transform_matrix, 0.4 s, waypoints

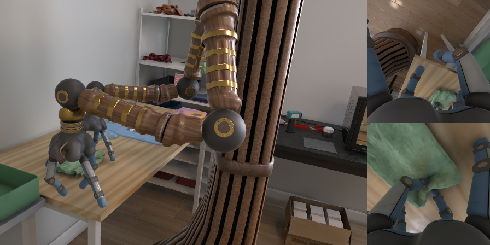R 546 -69 805, 4 20 -98, -19 -96 -21, 4, tips 0 -12 178, 125 0 173, 0 12 178, -122 0 175. L 408 402 919, 0 -1 -100, 59 81 -1, 40, tips 0 30 179, 145 0 158, 0 -30 179, -146 0 157. Base. Camera 54 1207 1427, 6 -95 -32, -99 -9 9
right matrix: 0.981 -0.186 0.044 0.546 -0.192 -0.960 0.205 -0.069 0.005 -0.209 -0.978 0.805; gripper: 0.004; thumb: 0.000 -0.012 0.178; index: 0.125 0.000 0.173; middle: 0.000 0.012 0.178; ring: -0.122 0.000 0.175
left matrix: -0.805 0.593 -0.003 0.408 0.593 0.805 -0.005 0.402 -0.001 -0.006 -1.000 0.919; gripper: 0.040; thumb: 0.000 0.030 0.179; index: 0.145 0.000 0.158; middle: 0.000 -0.030 0.179; ring: -0.146 0.000 0.157
base: 0.000 0.000 0.000

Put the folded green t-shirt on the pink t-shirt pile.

right matrix: 0.981 -0.186 0.044 0.546 -0.192 -0.962 0.195 -0.070 0.006 -0.200 -0.980 0.815; gripper: 0.000; thumb: 0.000 0.011 0.163; index: 0.118 0.000 0.176; middle: 0.000 -0.019 0.155; ring: -0.118 0.000 0.176
left gripper: 0.039; index: 0.146 0.000 0.158; middle: 0.000 -0.030 0.178; ring: -0.146 0.000 0.158
